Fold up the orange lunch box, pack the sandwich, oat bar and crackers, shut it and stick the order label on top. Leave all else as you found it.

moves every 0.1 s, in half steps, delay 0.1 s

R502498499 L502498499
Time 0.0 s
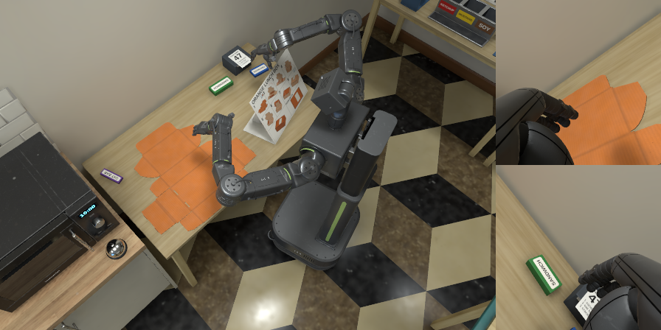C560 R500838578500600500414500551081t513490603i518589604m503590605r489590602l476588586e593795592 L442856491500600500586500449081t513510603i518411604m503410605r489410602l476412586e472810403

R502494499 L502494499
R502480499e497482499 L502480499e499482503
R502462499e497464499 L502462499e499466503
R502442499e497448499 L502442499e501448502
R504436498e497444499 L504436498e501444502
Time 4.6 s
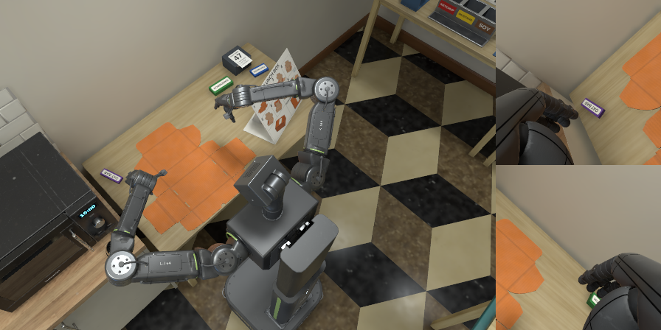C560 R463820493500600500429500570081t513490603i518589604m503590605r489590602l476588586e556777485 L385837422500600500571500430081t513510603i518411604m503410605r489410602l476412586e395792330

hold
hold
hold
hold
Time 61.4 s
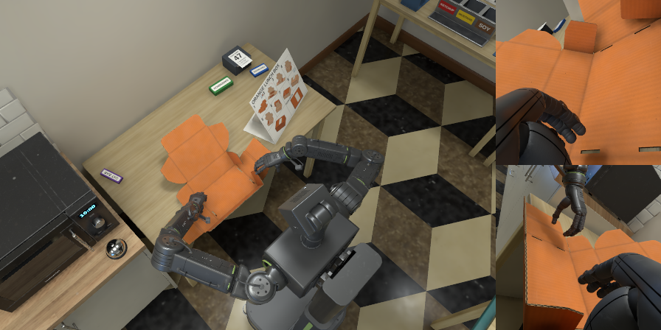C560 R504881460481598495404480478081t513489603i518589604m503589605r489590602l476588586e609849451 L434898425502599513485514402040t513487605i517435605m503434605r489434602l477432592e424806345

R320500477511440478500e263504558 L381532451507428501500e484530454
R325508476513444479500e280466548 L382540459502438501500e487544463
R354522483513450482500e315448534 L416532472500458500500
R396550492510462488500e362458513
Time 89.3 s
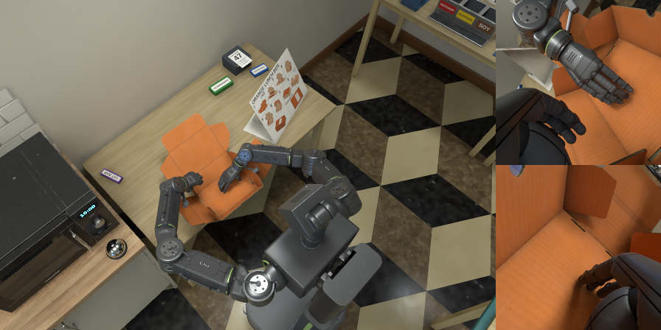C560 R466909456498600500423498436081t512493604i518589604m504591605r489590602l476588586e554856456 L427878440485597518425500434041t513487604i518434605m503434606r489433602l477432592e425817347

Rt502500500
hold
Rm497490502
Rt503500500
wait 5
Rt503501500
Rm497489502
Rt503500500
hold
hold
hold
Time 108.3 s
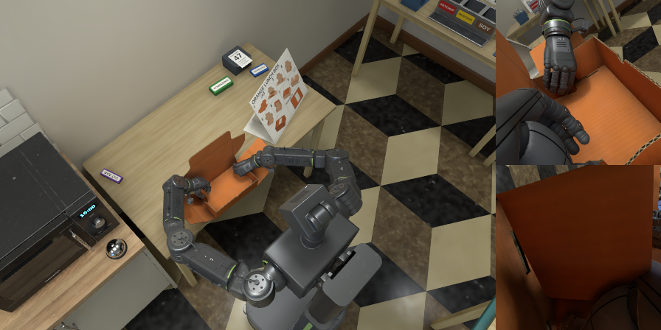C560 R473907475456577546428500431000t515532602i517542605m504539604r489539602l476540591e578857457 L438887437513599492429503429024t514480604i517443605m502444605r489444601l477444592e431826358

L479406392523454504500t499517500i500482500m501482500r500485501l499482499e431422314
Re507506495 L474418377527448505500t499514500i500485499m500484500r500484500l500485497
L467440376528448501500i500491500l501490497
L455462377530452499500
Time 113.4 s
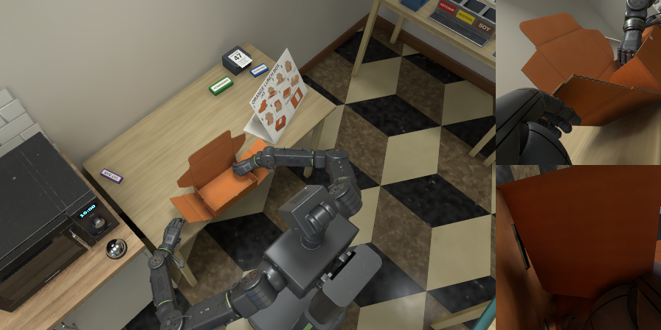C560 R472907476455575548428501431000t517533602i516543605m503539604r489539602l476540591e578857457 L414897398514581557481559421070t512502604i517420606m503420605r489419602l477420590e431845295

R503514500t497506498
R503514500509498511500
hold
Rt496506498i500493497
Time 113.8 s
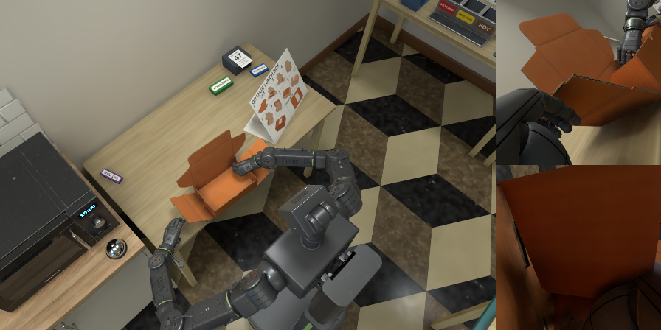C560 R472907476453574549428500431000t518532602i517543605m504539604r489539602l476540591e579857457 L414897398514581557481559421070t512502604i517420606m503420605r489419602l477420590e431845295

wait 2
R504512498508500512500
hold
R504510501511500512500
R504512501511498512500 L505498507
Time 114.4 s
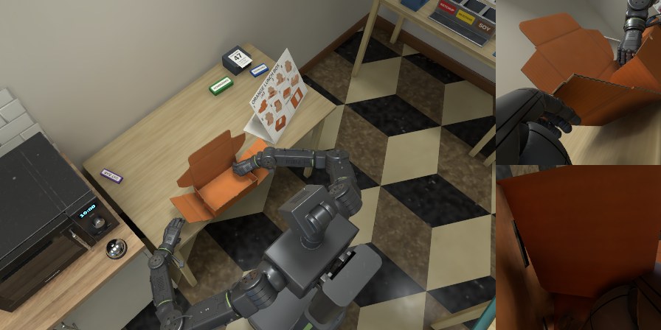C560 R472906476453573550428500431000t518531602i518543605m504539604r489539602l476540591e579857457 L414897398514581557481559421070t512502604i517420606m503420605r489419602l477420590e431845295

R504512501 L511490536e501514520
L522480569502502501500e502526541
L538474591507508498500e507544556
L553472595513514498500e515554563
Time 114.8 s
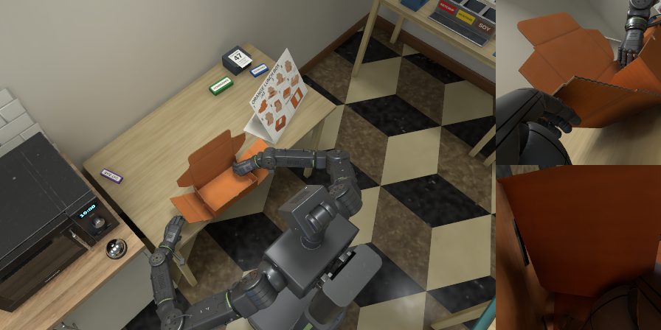C560 R472906476452571551428500431000t518531602i518543605m504539604r489539602l476540591e579857457 L415896401514581557481559422070t512502604i517420606m503420605r489419602l477420590e431846298

L565468590517522496500e521560565
L573464584515526495500e519552569
L577464582511528496500e511534570
L577464576505524497500
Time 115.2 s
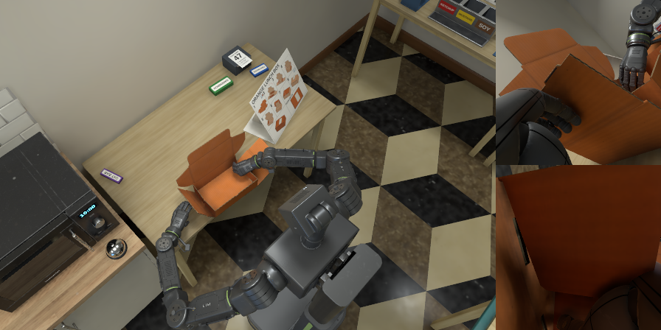C560 R472906477452571551428500431000t518531602i518542605m504539604r489539602l476540591e579857457 L424891416522576561474565428070t512502604i517420606m503420605r489419602l477420590e434855308

L557474557503518500500
L534484531i501498499
hold
hold
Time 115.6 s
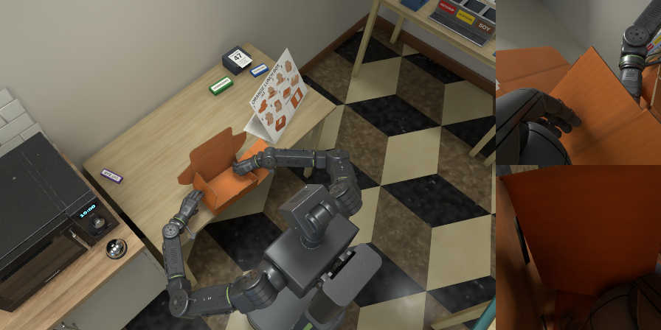C560 R472906477452571551428500431000t518531602i518543605m504539604r489539602l476540591e579857457 L434886426529574560468567433069t512502604i516421606m503420605r489419602l477420590e434857316

Li502497500
Li502496500
R504514498t497516494i499488494m500497498 L509506508t500495500i501503500m500505500r500505500l500503501
R504516498505500507500t500528485i498481490m501493496 L518516513499504502500t501488501i501507500m500504500
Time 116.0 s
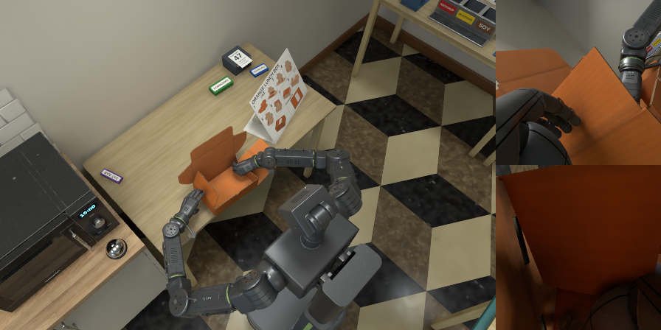C560 R472906477451571551428500431000t518531602i518543605m504538604r489539602l476540591e579857457 L434886426530574560467567434070t512502604i517420605m503420605r489419602l477420590e434857316

Rt500532481i497478488m501492495 L526522522499510502500t501476500i500513500m500506500
R505518497503500505500t500531480 L534522531495518503500t500500499i501498500m500501500
Rt500530481i497478487 L536520538487524510500t499507499i501492500l499497499
L536518541474528518500i502488500
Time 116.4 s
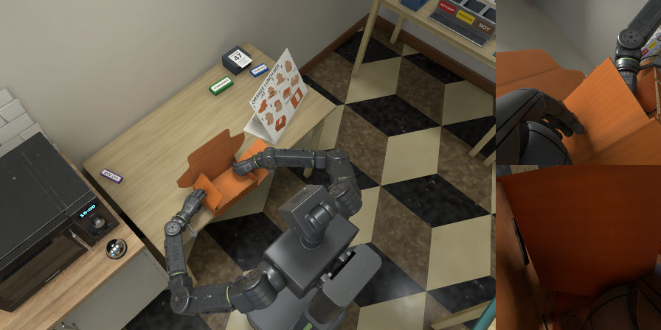C560 R472906476452572550428501431000t519534601i517543605m503538604r489539602l476540591e579857457 L437888428532574559464567435045t513486605i516433605m503425605r489423602l478425592e435858320

Rm501491494 L530520536464528524500t500502500i502496500m500503500r500503500l499500500
L523522528458528530500i501501500
L514524520457528534500i500504500e477438575
L507526516457528537500i499504500m501502501
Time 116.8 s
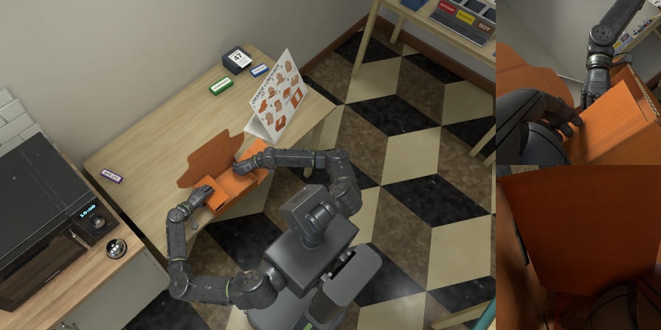C560 R472906477453572550428500431000t519534601i518543605m504539604r489539602l476540591e579857457 L442892433531585542448552432059t512496604i519423605m503426605r489426602l477426592e432853331

L501522511464524533500t501490500i499504500m501502500r500505500l500502500
L499514507l500502499
Lt500491500i500503500m500503500r500505500l499503499
Li500503500m500504500r500503500l499501499
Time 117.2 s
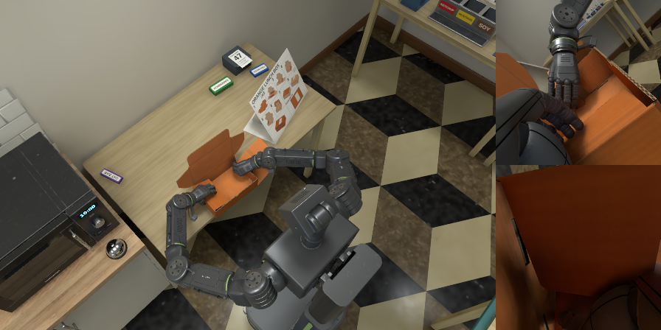C560 R472906477453572550428500431000t519534601i518543605m504539604r489539602l476540591e579857457 L442896435520596520432528432053t514493604i518428605m504427605r489430602l478430593e430845342

Lt499493500i500503500r500503500
Li500503500l500500499
Lt498493500i500502500
L502502501499500502500t498492499m500505499r500501500l500501500
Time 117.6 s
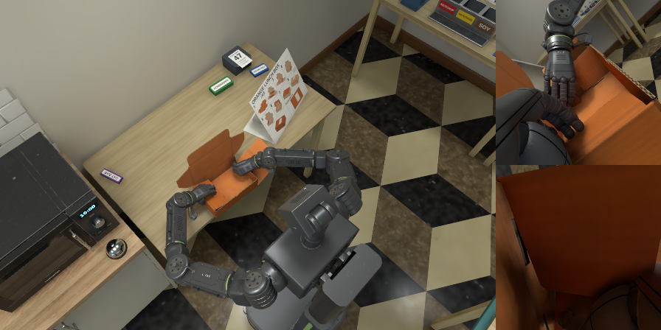C560 R472906477453572550428500431000t519534601i518543605m504539604r489539602l476540591e579857457 L442896434519597518431526433050t514492605i518430605m504428605r489432602l477431592e430844342

L502506501496504505500m500504500
L500510500492506509500
L501514498490508512500
L503516497487508512500t498494500r500501500
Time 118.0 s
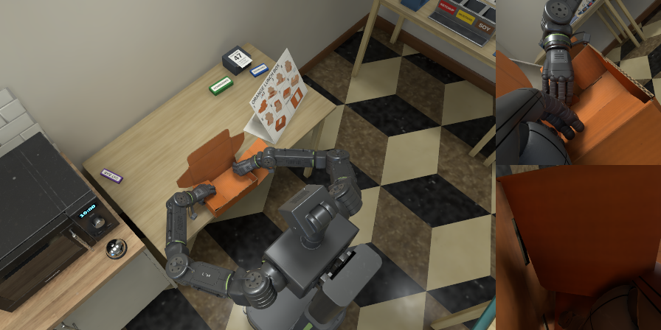C560 R472906477453572550428500431000t519534601i518543605m504539604r489539602l476540591e579857457 L442896434517597517430524433048t513490604i518430605m503430605r489433602l477432592e430844343

L503516497485506514500t499493500i500504500m500505500l500501500
L501516498484504515500l500502500
L500516497483502520500t500494500i500504500m500505500r500501500l500503500
L500514497483502520500t501493500i500504500m501505500l500503500
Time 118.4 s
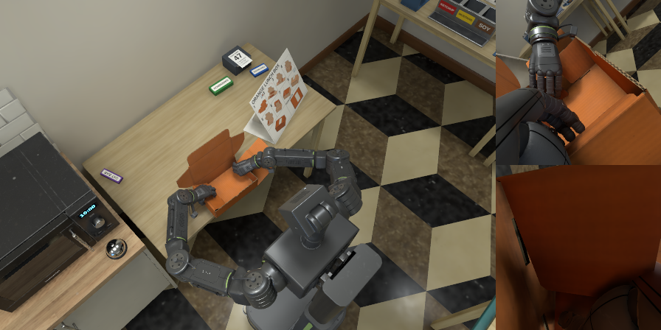C560 R472906477453572550428500431000t519534601i518543605m504539604r489539602l476540591e579857457 L441898434510599509426514434042t512487604i517433605m503432605r489433602l477433592e430842346

L500512497482500521500r500501500l500503500
L498510499483500520500t501494499i500504499m500504499r500501500l500503500
L498510499483500520500t501492498i500505499m500505499l500503500
L498508499484500518500t501492498i500505499m500505499r500501500l500503500
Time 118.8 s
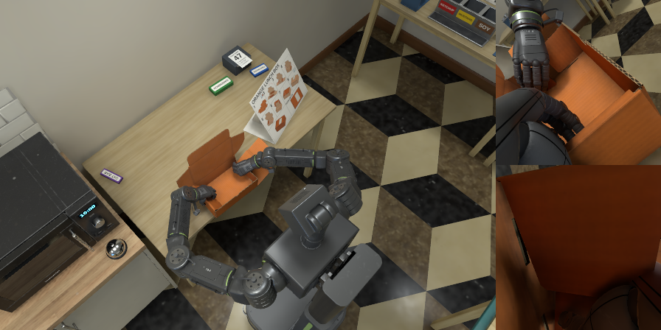C560 R472906477453572550428500431000t519534601i518543605m504539604r489539602l476540591e579857457 L441900433500600500425500434034t512483604i517436605m504436605r489434602l477437592e430839349

L500506497t501492499i500505500m500505500r500502500
L498504496496502505500t501491499i500504500m500504500l500502500
L498504496501502498500t501490499i500504500m500504500r500502500
L498504496504502495500t501489497i500506499m500505499r500502500l499503500
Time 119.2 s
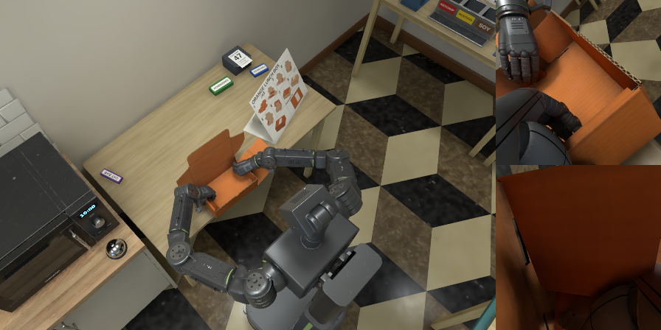C560 R472906477453572550428500431000t519534601i518543605m504539604r489539602l476540591e579857457 L440901432492599494425490434026t512478604i517440605m503440605r489436602l477440592e430837351

L498504496502502494500t501488497i500507499m500506499r500502500
L500502497504502493500t501487497i500508499m500506499r500503499l500503500e500500494
L497502497510502488500t501487496i500508498
L495500496516500482500t501486496i500509498m500508498r500502500l500502500
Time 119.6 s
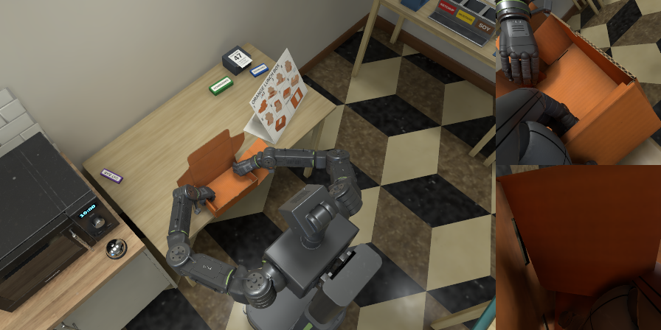C560 R472906477453572550428500431000t519534601i518543605m504539604r489539602l476540591e579857457 L440901432495600496424493435021t513475603i517442605m503442605r489439602l477443592e430838350

R503516497505498507500 L494500495520500477500t501484495i500511497l500502500
L494498495521500476500t501484495m500509497r500502500
L494496495522500474500t502483495i499512497m501509497r500503500
L493496496522500474500t502482494m501510497l500501500
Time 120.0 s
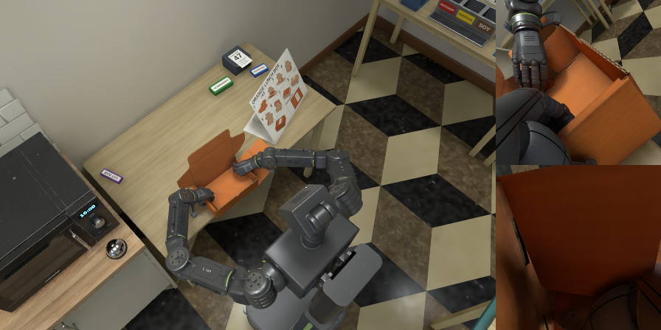C560 R472906476453572550428501431000t519534601i518543605m504539604r489539602l476540591e579857457 L440901431505600504424507436018t513473603i518443605m503443605r489441602l477445592e430841346

L493496496522500474500t502481493i499514496m501511496r500502500l500502499
L493496496521500476500t502480492i500515495m500512496r500503499
L494498498516498482500t502479491i500516494m500512495
hold
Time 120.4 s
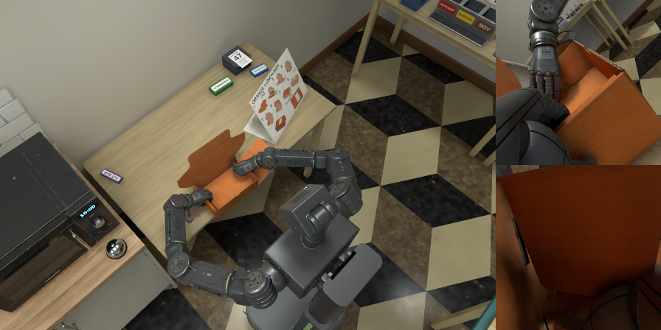C560 R472906476453572550428501431000t519534601i518543605m504539604r489539602l476540591e579857457 L439900431519597516426524438016t513472603i517443605m504443606r489443602l477445592e431846343

Lt502478490i499517494m501513494r500503499
L498498499
L498498499501500498500t502476490i500518494
Lt502475489m500514494
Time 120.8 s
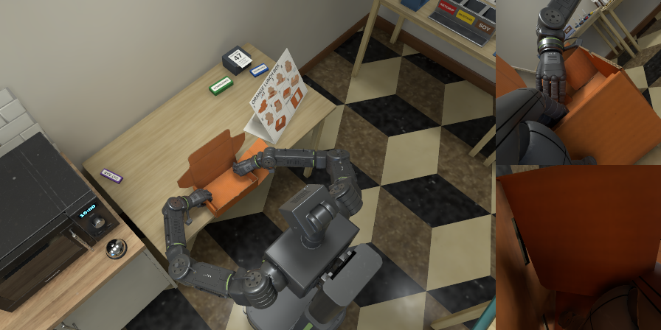C560 R472906476453572550428501431000t519534601i518543605m504539604r489539602l476540591e579857457 L439900431523595519427530438015t513472603i517444605m504444606r489443602l477444592e432847343

hold
Lt503474488i499518493r501503499
Lt503473487l501503500
Lt503473486i498518492r500503500
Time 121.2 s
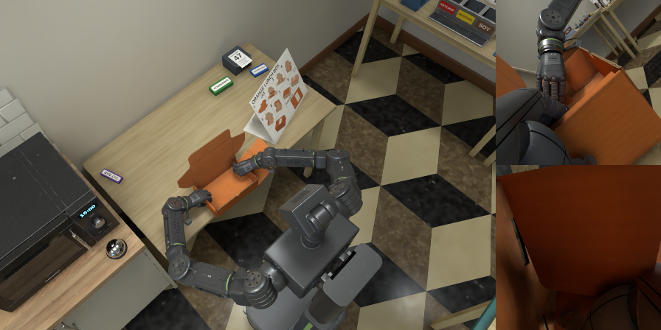C560 R472906476453572550428501431000t519534601i518543605m504538604r489539602l476540591e579857457 L439900431523595520427530439012t513470603i519446605m504446605r489444601l477445591e432847343

hold
Lt503470484i499520491m500514493l500504499
Lt504470484r500504499
L503500503492498509500t504469483i498520492m500514494
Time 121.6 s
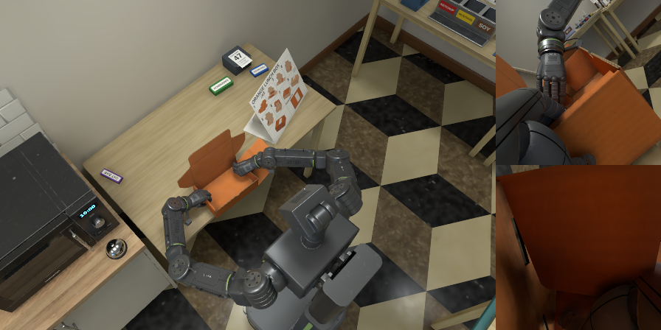C560 R472906476453572550428501431000t519534601i518543605m504538603r489539602l476540591e579857457 L439900431523595520427530439009t513469603i519447604m504447605r489446601l477445592e432847343

L506500505483500520500t503469482r501503499l500503500
L509500508475500529500t503468481i495517492r501503500
L511502509471500533500
L511502509470500535500t506468480m501511495l501503499e493454536
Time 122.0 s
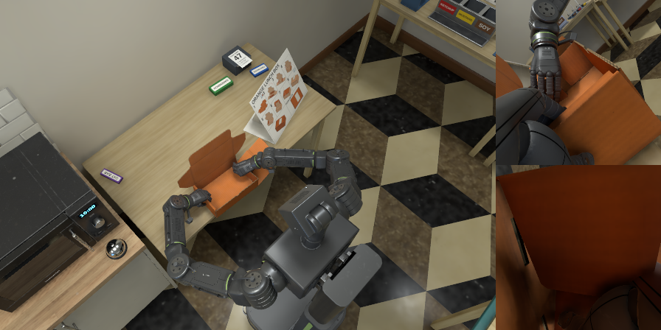C560 R472906476453572550428501431000t519534601i518542605m504538603r489539602l476540591e579857457 L439901431516598513425520437004t512467602i516451603m503451604r490449601l477448591e431845344

L511502509473500535500r500503499e496454539
L508500507485500521500t507466479r500503499l500501500
L503498503499500502500
L500498500513500485500
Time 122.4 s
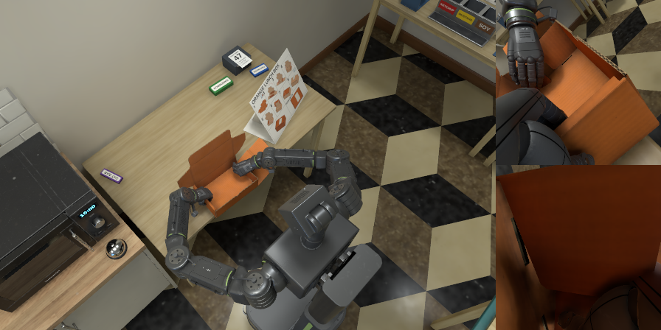C560 R472907476453573550428501431000t519534601i518542605m504538603r489539602l476540591e579857457 L439901431498600499424498435003t512469603i514453603m503453603r490451601l478451591e430838348

L498498499520500477500
L497496497522500474500
L497496497523500473500
L497496497523498473500
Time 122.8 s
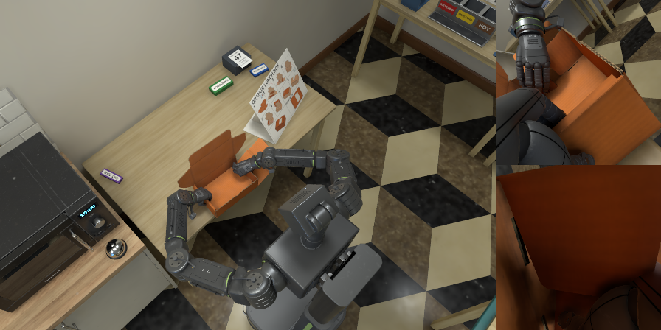C560 R472906476453573550428501431000t519534601i518542605m504538603r489539602l476540591e579857457 L439900431507600507424510436004t512469603i514453603m503452603r490451601l477450591e430841345

L497498497522498474500
L496498499517498480500
Lt506467479m501510495r500504498l500503499
hold
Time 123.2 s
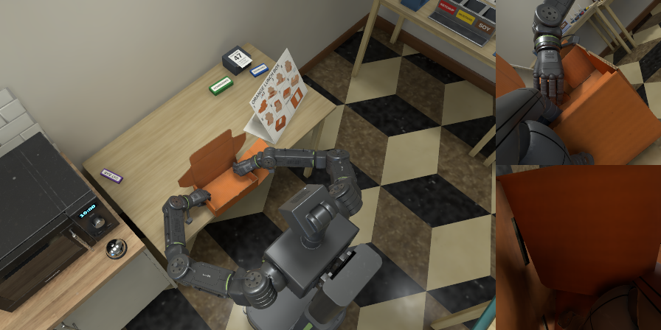C560 R472906476453572550428501431000t519534601i518542605m504538603r489539602l476540591e579857457 L439900431521596518426528438004t512468603i514452603m503451604r490450601l477448592e431846342

hold
hold
L502508501499498502500
L502516501497498503500t505473486i503513495m501509496
L502522501496498505500t504478489i503511496m501507496r500503499l500503500
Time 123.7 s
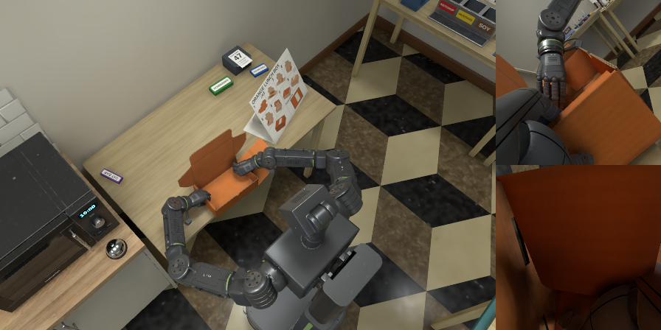C560 R472906476453572550428501431000t519534601i518542605m504538603r489539602l476540591e579857457 L439900431523595519427530439004t512467602i514451603m503451604r490450601l477448592e432847343

L502524501496498505500t503481492i502509497m500506497
L502526501496498505500t502484493i500507497
L502530501t502486495i500506498m500506498l499504499
L502532501496500502500t502484493i500507497m500504498r500501500l500503500
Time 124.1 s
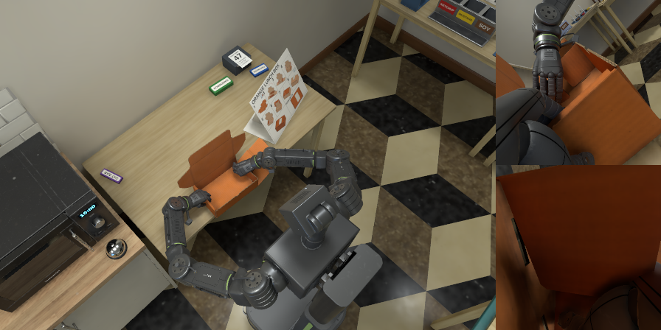C560 R472906476453573550428501431000t519534601i518542605m504538603r489539602l476540591e579857457 L438901431520596518426527438004t513467602i517451604m503451604r490450601l477448592e432847343

L503534500t502485494
L503532500i499506498m500503499
L503534500496498499500t502486495
L503536500496498499500l501503499
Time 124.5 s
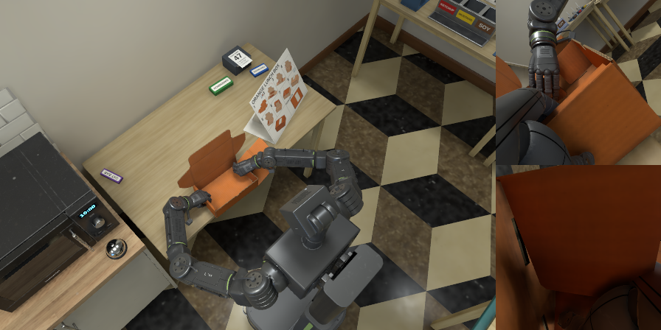C560 R472906476453573550428501431000t519534601i518542605m504538603r489539602l476540591e578857457 L438903431518597517425525438004t513467602i518450604m503450604r489449602l476447592e432847344

L503536500
Li500505498
Lr500501500l501501500
Lt501485495
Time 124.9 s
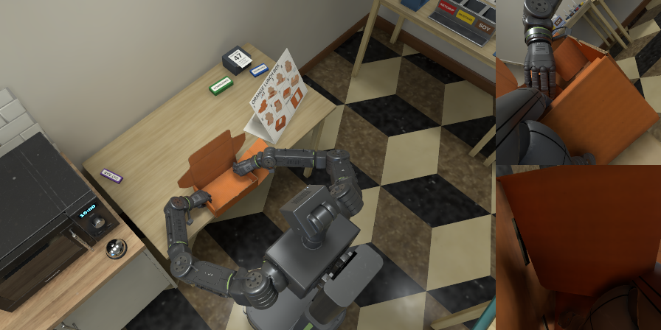C560 R472906476453573550428501431000t519534601i518542605m504538603r489539602l476540591e578857457 L438905431517597517425523439005t513468603i517451604m503451604r490450602l476447592e433848345

hold
Lr500502500
Ll501501500
R501514498t499517493i499488495m500496498
R501512498t500499500i500499500m500499500 L503526497495496496500r500502499
R501510498i499501500m500501500r500501500l500501500
R501508498t499500500i497502500m500502500r500502500l500502500 L503526497494498498500
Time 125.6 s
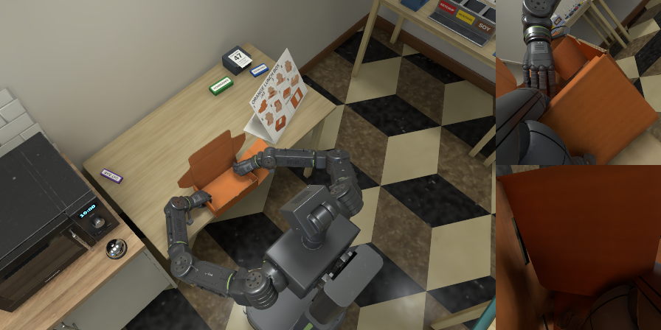C560 R472906477453572550428501431000t520532602i521543605m503538604r489539602l476540591e579857457 L438905431516597517425523438005t513469603i517451603m503451604r489451602l477445592e433848345

R501504498t499500500m500503500r500503500l500503500 L503526497494498498500t502485494i500504499
R503502497t499498500i500503500m500504500r500504500l500504500 L503526497494498498500
R507486495497502503500t497494501i500509500m500510501r500510500l499509501
R515460492484508494500t494485502i499515500m500513501r499518501l499516501
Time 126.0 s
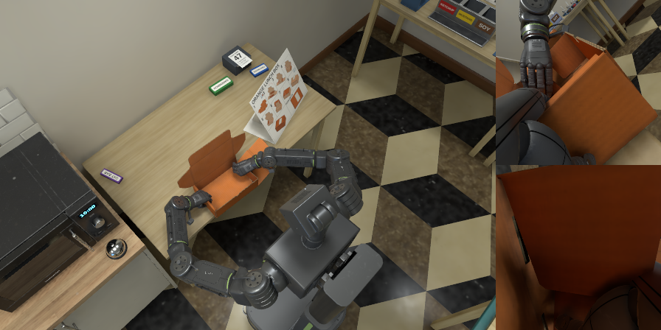C560 R472906477452572550428500431001t520530602i518545605m503542604r489541602l477543591e579857457 L438906431515598515424521438005t513469603i517451604m503451604r489451602l477445592e433847345

R523434491471514485500t493477502i499517500m500516501r500520500l500517501
R526416491461518477500t493471500i499518500m500517501r501519500l500518500 L503520497
R529412491456518475500t497479500i500518500m500518501r501519500l501520499 L504518498497498497500
R529412491454518474500t500486500i500517500m500521500r500516500l501517498 L504518498
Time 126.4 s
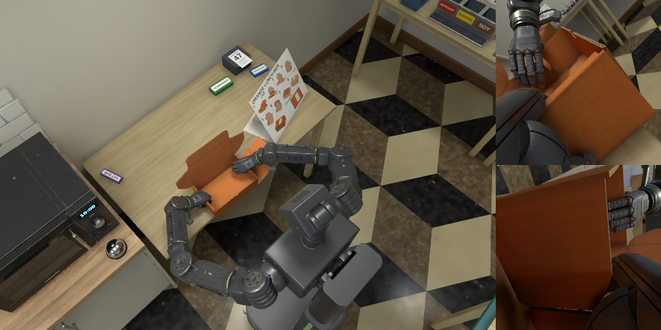C560 R475899475459581543424497435041t512508604i517564606m503559605r489563602l476562593e581853459 L438906431515598514424521438005t513468603i517451604m503451604r489451602l477446592e433848345

R529412491453518472500t502496501r500513500
R528410492453518472500t501502500l501506498
R524426494460514476500
R515452497473510485500
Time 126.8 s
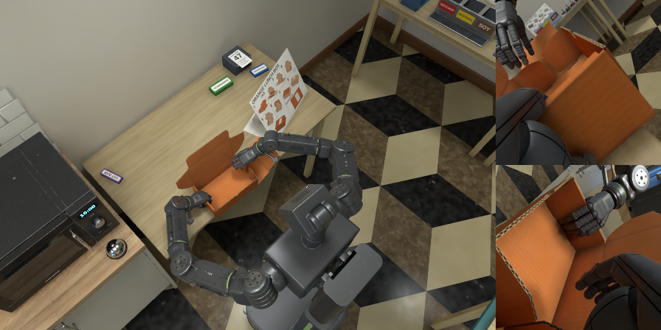C560 R480885473476594525417493444072t513496605i518581606m503579605r489580603l477579590e581847463 L438906431514598514424520438005t513468603i517451604m503451604r489451602l477446592e433847345

R507476498487504491500
hold
R500498500
hold
